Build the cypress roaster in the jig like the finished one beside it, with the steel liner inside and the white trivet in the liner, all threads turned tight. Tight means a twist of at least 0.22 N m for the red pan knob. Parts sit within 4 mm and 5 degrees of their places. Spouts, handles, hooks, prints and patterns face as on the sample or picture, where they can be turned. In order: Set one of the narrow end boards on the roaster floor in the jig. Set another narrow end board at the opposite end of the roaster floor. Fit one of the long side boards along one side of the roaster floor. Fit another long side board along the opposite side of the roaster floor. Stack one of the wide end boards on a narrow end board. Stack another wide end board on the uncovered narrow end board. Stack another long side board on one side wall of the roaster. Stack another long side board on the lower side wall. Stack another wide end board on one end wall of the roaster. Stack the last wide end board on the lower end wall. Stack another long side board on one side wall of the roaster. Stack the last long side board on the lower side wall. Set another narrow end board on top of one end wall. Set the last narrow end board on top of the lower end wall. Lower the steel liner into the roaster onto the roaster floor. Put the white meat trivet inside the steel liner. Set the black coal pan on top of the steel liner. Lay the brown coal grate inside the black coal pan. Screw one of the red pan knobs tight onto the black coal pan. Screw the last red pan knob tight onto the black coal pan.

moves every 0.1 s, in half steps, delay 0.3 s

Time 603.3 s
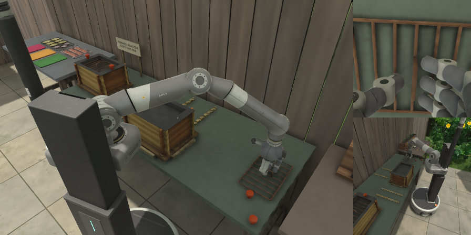C536 R601740465500600500565500576021t500477676i530521678m500521678r470521678e515624479

Rm500485494
Rt500510497m500485493
Rt500515495
Rt500517493
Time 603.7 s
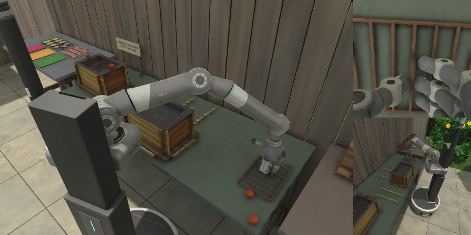C536 R601741465500600500565500576001t500488675i530515678m500513675r470515678e515624479

hold
Ri500499500
Rt500514494i500498500m500483492r500498500
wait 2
R500486500
R500474500
R500458500500498500500
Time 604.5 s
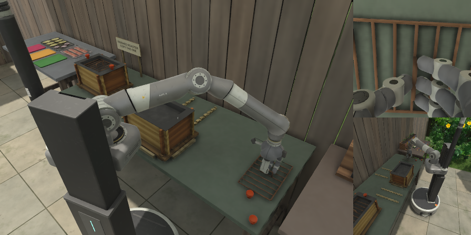C536 R601741465500600500565500576001t500490675i530515679m500514676r470515679e515624479

R500444500500496500500
R500420500500494500500
R500402500500492500500
R498392501500490500500e482442505
